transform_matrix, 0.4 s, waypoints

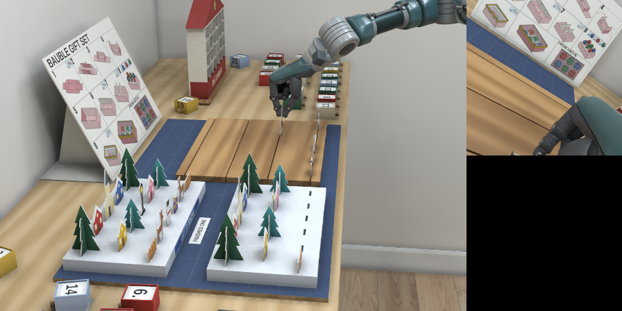R 564 -336 95, 12 -2 -99, 97 -22 12, 0, tips 15 39 124, 17 51 125, 7 43 66, -10 40 59, -21 39 53. Base. Camera 498 1237 654, 11 -91 -39, -99 -11 -2
matrix: 0.221 0.968 0.117 0.564 0.975 -0.220 -0.016 -0.336 0.010 0.118 -0.993 0.095; gripper: 0.000; thumb: 0.015 0.039 0.124; index: 0.017 0.051 0.125; middle: 0.007 0.043 0.066; ring: -0.010 0.040 0.059; little: -0.021 0.039 0.053
base: 0.000 0.000 0.000

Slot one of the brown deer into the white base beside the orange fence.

matrix: 0.221 0.968 0.116 0.554 0.975 -0.220 -0.017 -0.233 0.009 0.117 -0.993 0.106; thumb: 0.016 0.048 0.121; index: 0.018 0.041 0.122; middle: 0.007 0.044 0.063; ring: -0.010 0.042 0.057; little: -0.021 0.040 0.052
